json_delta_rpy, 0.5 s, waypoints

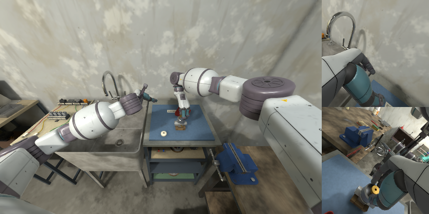R 731 1 141, 0 1 -100, -93 -37 0, 29, tips 22 33 153, 34 83 154, 9 82 154. L 736 226 252, 68 -46 -57, -56 -83 1, 44, tips 22 -14 153, 22 -101 154, 8 -54 93. Camera 163 20 654, 76 18 -62, 23 -97 0

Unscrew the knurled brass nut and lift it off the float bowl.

{"right": {"position": {"x": 0.0, "y": -1.2, "z": 0.6}, "rotation": {"roll": -0.2, "pitch": 0.5, "yaw": -34.3}, "index": {"index_x": -0.2, "index_y": -0.6, "index_z": 0.0}, "middle": {"middle_x": 0.0, "middle_y": 0.1, "middle_z": 0.0}}, "left": {"position": {"x": -0.3, "y": -0.2, "z": 0.8}, "thumb": {"thumb_x": 0.0, "thumb_y": 0.4, "thumb_z": 0.0}, "index": {"index_x": -0.1, "index_y": -0.1, "index_z": 0.1}, "middle": {"middle_x": 0.0, "middle_y": -0.7, "middle_z": 0.6}}}
